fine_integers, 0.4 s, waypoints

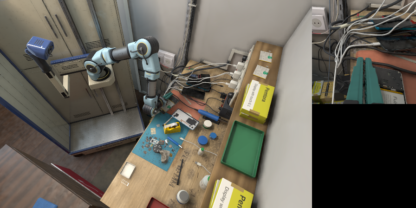R 598 -356 26, 75 55 -36, 59 -81 -1, 3. Camera 317 -1052 970, 14 56 -82, 96 -28 -3
59836,-35610,2584,-22182,-7240,-15164,280

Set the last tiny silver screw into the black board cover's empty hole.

60548,-36425,2605,-22190,-7239,-15152,549
